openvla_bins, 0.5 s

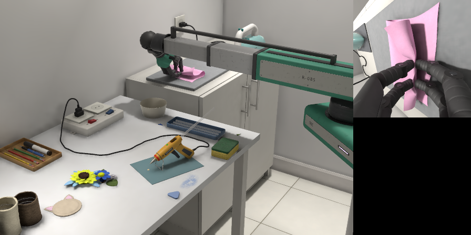R 5 -215 2133, 48 42 77, -46 87 -18, 0, tips 18 -3 146, 18 12 146, -18 11 146, -18 -4 147. Camera 1555, -2 -91 -42

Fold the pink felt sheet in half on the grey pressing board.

120 132 120 128 128 128 44 128 90 145 128 167 152 128 168 152 128 81 155
